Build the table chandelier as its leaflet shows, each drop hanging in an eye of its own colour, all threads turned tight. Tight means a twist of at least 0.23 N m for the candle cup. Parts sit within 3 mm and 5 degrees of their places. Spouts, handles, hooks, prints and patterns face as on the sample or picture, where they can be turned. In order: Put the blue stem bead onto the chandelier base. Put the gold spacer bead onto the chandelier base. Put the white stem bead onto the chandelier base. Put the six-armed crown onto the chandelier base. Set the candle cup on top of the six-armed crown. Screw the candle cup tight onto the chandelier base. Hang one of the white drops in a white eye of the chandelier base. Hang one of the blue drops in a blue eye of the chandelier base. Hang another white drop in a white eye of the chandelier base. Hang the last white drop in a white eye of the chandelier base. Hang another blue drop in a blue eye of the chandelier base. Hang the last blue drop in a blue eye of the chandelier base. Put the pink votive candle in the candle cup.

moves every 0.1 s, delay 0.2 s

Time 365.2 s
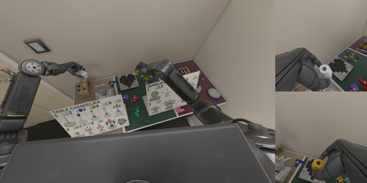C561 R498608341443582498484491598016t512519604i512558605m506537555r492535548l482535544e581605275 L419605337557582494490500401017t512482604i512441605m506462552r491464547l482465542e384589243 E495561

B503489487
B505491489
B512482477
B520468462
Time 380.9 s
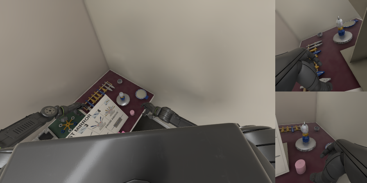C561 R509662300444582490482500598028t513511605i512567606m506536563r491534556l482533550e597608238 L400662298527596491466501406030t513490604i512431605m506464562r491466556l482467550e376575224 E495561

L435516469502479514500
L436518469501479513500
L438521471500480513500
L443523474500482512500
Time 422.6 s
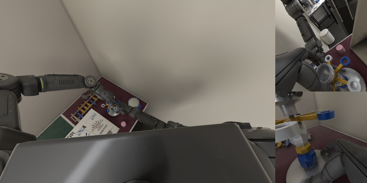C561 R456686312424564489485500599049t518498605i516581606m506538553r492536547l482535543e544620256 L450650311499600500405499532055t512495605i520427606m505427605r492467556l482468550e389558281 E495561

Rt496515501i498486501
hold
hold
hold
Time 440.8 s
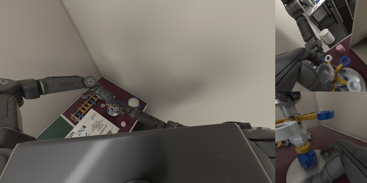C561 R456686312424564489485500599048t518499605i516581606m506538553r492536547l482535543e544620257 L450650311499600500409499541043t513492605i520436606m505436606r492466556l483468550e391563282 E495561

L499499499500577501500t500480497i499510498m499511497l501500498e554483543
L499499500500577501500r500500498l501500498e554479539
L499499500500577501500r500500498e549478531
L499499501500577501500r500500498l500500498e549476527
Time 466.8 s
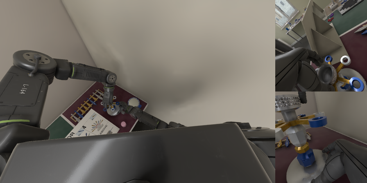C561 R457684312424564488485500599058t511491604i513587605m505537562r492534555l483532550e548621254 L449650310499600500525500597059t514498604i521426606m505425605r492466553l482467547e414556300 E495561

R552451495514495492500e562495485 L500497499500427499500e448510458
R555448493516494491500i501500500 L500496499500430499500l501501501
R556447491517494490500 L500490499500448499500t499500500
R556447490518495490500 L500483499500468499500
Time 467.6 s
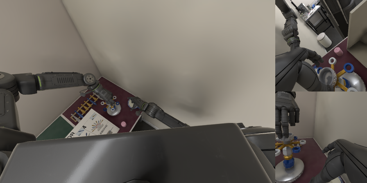C561 R488656310438579502474477594055t512493604i513585605m505537562r492534555l483532550e582616244 L449646310499600499412500548059t513497604i521425606m505425605r492466556l483468550e390557282 E495561

R553450488517498493500 L514483491496475501500
R550453489515498494500 L514483490496474501500e490493488
R541460491512499496500 L512483491495474500500
R531470493509499497500 L510483493495474500500e489496485
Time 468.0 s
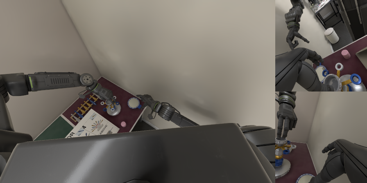C561 R506640307446583515468463587055t512493604i513585605m505537562r492534555l483532550e599607237 L452641308498600496404500528059t513497604i521425606m505425605r492466556l483468550e387553279 E495561

R519481496 L504483498495473499500e488496483
L498485502496473499500
L492489505496473499500
L488492507495473499500e488500480
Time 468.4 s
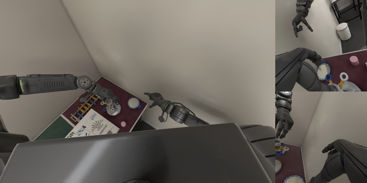C561 R517629305449583524466455583055t512493604i513585605m505537562r492534555l483532550e608597233 L455635306500600491400500500059t512497604i521425606m505425605r492466556l483468550e383551275 E495561

L486495509495473498500
L485497510496473498500
L484499510496474498500
L484499510496474498500e492503483
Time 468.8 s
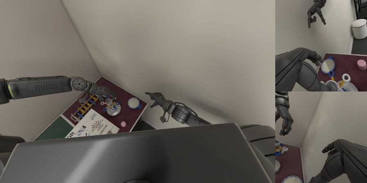C561 R518628305449583524465454582055t512493604i513585605m505537562r492534555l483532550e609596232 L453632308504599486404500471059t512497604i521425606m505425605r492466556l483468550e380550269 E495561

L484500510496474498500
L485500509497473497500
L485501509497473497500
L485500509497473497500
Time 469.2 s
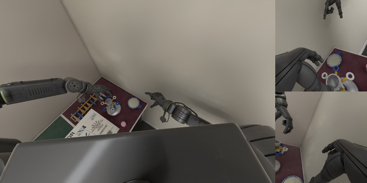C561 R518628305449583524465454582055t512493604i513585605m505537562r492534555l483532550e609596232 L448632312511598484416500446059t512497604i521425606m505425605r492466556l483468550e377551264 E495561

L485500509497473496500
L485500509498473496500
L484501508498473496500
L485501509498473496500
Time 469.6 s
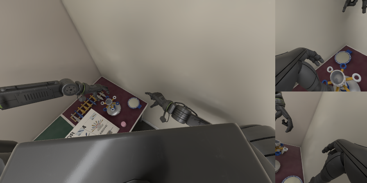C561 R518628305449583524465454582055t512493604i513585605m505537562r492534555l483532550e610596232 L443632315518597484435500424059t512497604i521425606m505425605r492466556l483468550e376551260 E495561

L484501508498473496500
L485501509498473495500
L484501509499473495500
L485501508499473495500
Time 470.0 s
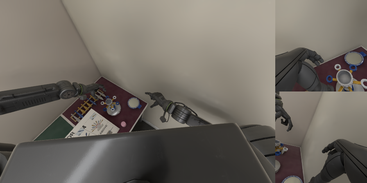C561 R518628305449583524465454582055t512493604i513585605m505537562r492534555l483532550e610596233 L439633318526596488459500409059t512497604i521425606m505425605r492466556l483468550e374553255 E495561

L484501508500473496500
L484501508500473496500
L484501509501473495500
L484501509501473495500
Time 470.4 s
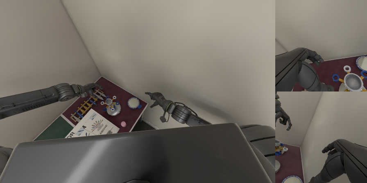C561 R518628305449583524465454582055t512493604i513585605m505537562r492534555l483532550e610596233 L435633321533594494483500401059t512497604i521425606m505425605r492466556l483468550e373556251 E495561

L484501509501473495500
L484500509501473495500
L484500509502473496500
L483500510502473496500
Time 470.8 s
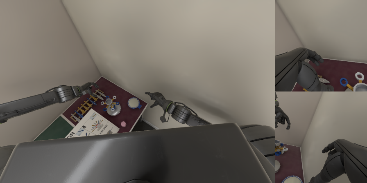C561 R518628305449583524465454582055t512493604i513585605m505537562r492534555l483532550e610596233 L430634324538593504512500401059t512497604i521425606m505425605r492466556l483468550e373559248 E495561

L483501510502473496500
L482501511503473496500e502504506
L482501510503474496500e503505507
L483500510503475497500
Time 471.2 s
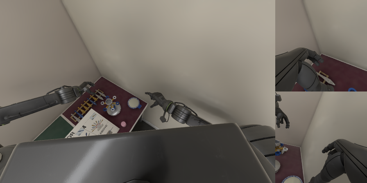C561 R518628305449583524465454582055t512493604i513585605m505537562r492534555l483532550e610596233 L424634328539590518543500410059t512497604i521425606m505425605r492466556l483468550e373561248 E495561

L486500508503479497500
L489499507502484498500
hold
L496499502
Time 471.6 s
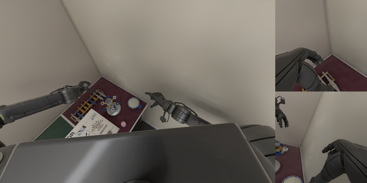C561 R518629305449583524465454582055t512493604i513585605m505537562r492534555l483532550e610596233 L419635332536588531565500424059t512497604i521425606m505425605r492466556l483468550e374562250 E495561

L499499500500498500500
hold
hold
hold
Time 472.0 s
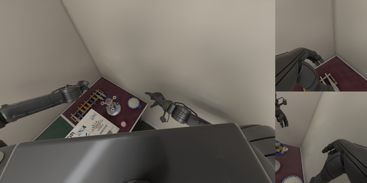C561 R518629305449583524465454582055t512493604i513585605m505537562r492534555l483532550e610596232 L417635334534587535571500430059t512497604i521425606m505425605r492466556l483468550e374563251 E495561

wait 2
B498502502
B492508508
B483517517
B474526526
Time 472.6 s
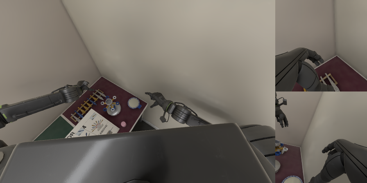C561 R518629305449582524466455582055t512493604i513585605m505537562r492534555l483532550e609596232 L417634334534587535572500430059t512497604i521425606m505425605r492466556l483468550e374563250 E495561

B467534533
B461540539
B456544544
B453546547
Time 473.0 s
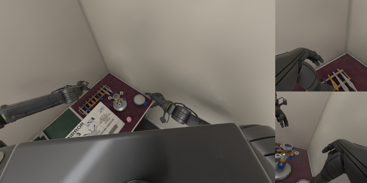C561 R517629304449582524466455582055t512493604i513585605m505537562r492534555l483532550e606596230 L416634332534588534572500430059t512497604i521425606m505425605r492466556l483468550e370563244 E495561

B453546547
B455544545
B458541542
B463536537
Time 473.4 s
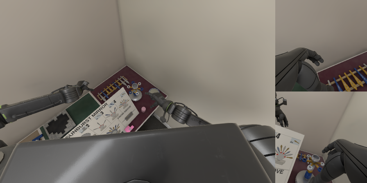C561 R518628305449583524465454582055t512493604i513585605m505537562r492534555l483532550e610596232 L417635333534587535572500430059t512497604i521425606m505425605r492466556l483468550e375563250 E495561

R503500500 B470530530
B478522522
B487514514
B495507506
